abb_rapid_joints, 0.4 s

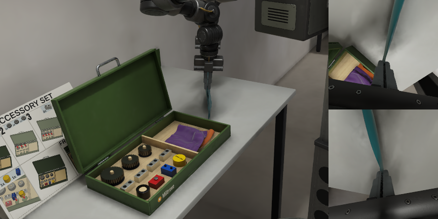R joints 79 1 -113 58 -60 2 13, 593 -57 144, 5 6 -100, 69 72 8, 2. L joints 78 12 -115 107 -71 -22 141, 410 119 145, 5 6 -100, -69 -72 -8, 2. Torso joints 945. Base. Camera -640 1110 795, 72 -53 -46, -62 -78 -9
T_ROB_R: MoveAbsJ [79.0,0.8,-112.6,57.6,-60.5,1.5,13.3], vmax, fine, tool0;
T_ROB_R: g_MoveTo 2.3;
T_ROB_L: MoveAbsJ [78.4,12.2,-114.8,107.1,-70.7,-21.6,141.3], vmax, fine, tool0;
T_ROB_L: g_MoveTo 2.3;
Set_torso [945.1];
Set_base [0.0,0.0,0.0];

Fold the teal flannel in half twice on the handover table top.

T_ROB_R: MoveAbsJ [78.6,0.7,-110.7,58.4,-60.8,-1.0,18.5], vmax, fine, tool0;
T_ROB_R: g_MoveTo 0.0;
T_ROB_L: MoveAbsJ [79.7,15.7,-115.5,107.0,-69.6,-21.8,132.6], vmax, fine, tool0;
T_ROB_L: g_MoveTo 0.0;
